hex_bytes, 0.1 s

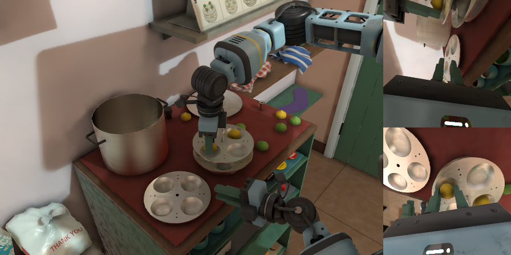R 26 601 701, 0 100 0, 15 0 99, 31. L 46 637 556, -83 19 52, 16 98 -10, 16. Base. Camera 699, -3 60 80, 100 4 0

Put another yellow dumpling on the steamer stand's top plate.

7FF7FF80B800800800BA5800800800800800800DB7800800800
